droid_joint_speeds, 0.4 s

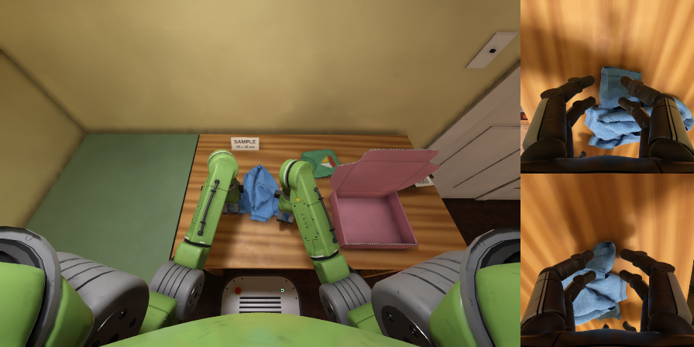R joints -19 -35 63 83 121 146 -24, 376 -98 65, -1 -1 -100, -96 27 0, 36, tips 18 -26 146, 18 26 146, -18 26 147, -18 -26 147. L joints -16 -31 67 72 54 -140 -110, 410 104 60, -1 0 -100, 100 0 -1, 35, tips 18 26 146, 18 -26 147, -18 -26 146, -18 26 147. Torso joints 722. Base. Head 0 57. Camera 102 0 755, 54 0 -84, 0 -100 0

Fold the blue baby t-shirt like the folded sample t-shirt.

[0.00, -0.07, 0.13, -0.11, 0.08, -0.10, 0.09, 0.71, 0.000, 0.000, 0.000, 0.000, 0.000, 0.000, 0.000, 0.000, 0.000, 0.000, 0.000, 0.000, -0.01, -0.08, 0.17, -0.15, -0.09, 0.13, -0.09, 0.72, 0.000, 0.000, 0.000, 0.000, 0.000, 0.000, 0.000, 0.000, 0.000, 0.000, 0.000, 0.000, 0.000, 0.000, 0.000, 0.000, 0.00, 0.00]
